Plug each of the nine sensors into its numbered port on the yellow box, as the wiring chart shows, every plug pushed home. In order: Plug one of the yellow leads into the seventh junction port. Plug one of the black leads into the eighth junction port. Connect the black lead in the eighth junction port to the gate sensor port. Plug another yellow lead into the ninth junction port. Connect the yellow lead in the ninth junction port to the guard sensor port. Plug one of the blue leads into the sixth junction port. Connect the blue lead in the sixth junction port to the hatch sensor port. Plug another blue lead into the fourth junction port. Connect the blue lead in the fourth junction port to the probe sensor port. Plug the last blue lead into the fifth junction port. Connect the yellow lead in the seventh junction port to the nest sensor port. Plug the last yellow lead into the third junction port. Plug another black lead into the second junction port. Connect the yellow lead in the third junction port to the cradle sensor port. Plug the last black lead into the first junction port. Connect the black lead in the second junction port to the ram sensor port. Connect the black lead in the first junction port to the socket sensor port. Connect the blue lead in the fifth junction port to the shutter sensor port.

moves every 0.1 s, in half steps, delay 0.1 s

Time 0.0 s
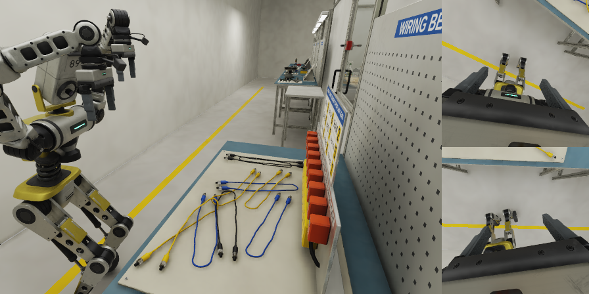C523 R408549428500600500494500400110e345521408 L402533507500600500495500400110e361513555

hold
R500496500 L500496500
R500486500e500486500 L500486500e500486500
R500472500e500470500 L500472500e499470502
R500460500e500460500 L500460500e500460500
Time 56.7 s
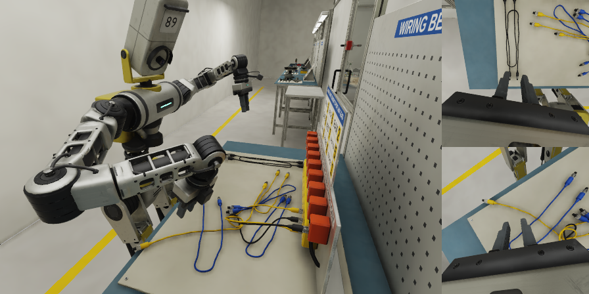C523 R469606386466591523554499584024e423562344 L526571529517598490450500414024e479542591

R432514490498416499500
R432528490499416502500
R436538490499420502500
R448540491500432500500
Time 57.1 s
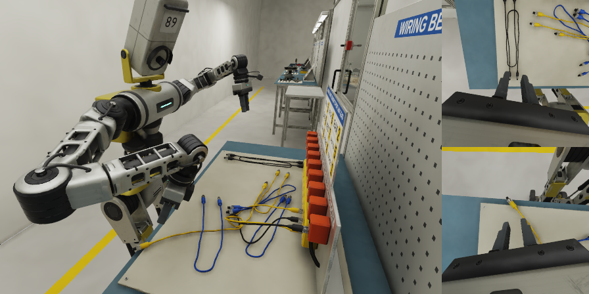C523 R454610384459591497494500600024e419562343 L526571529517598490450500414024e479542591

R461532496500448500500
R478518497500470500500
hold
hold
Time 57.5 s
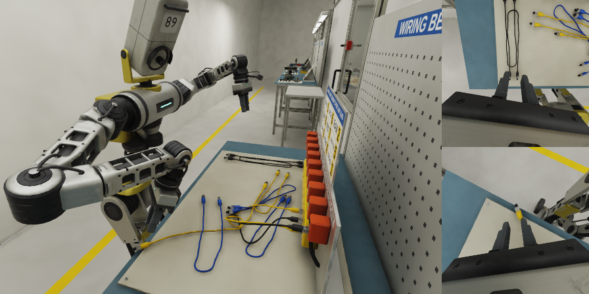C523 R447616383462591485462500593024e414562343 L526571529517598490450500414024e479542591

hold
hold
R477522501498488506503
R455544502495476509500
R464560501496480507500
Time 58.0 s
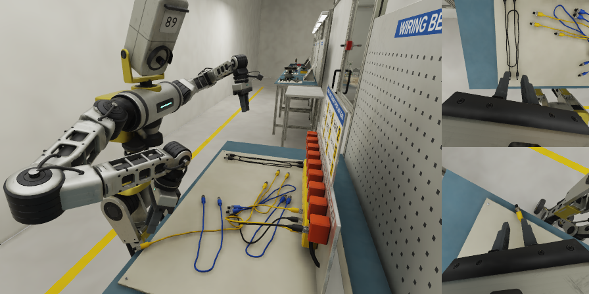C523 R445617383461591483459500591027e413563343 L526571529517598490450500414024e479542591

R485566501
R497556501
R500540500
R500520500
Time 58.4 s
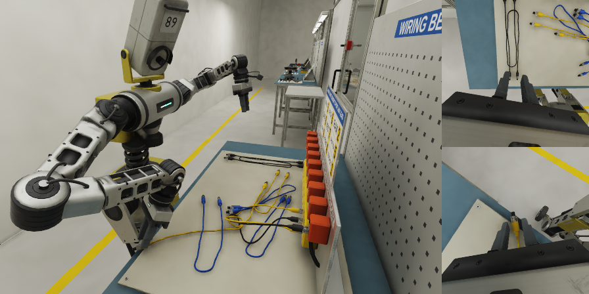C523 R440631383460589478451500587027e413568345 L526571529517598490450500414024e479542591

R500506500
hold
R500504500502498501473
hold
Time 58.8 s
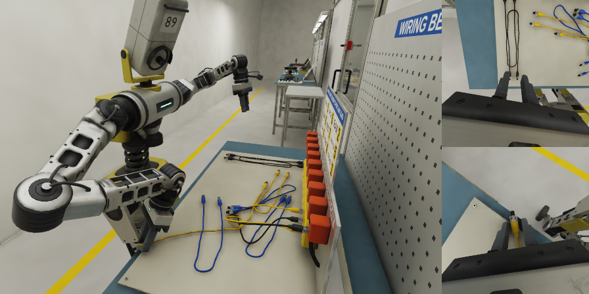C523 R440632383460589477451501587027e413568345 L526571529517598490450500414024e479542591

R499504504502500501500
hold
hold
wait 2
R501474504
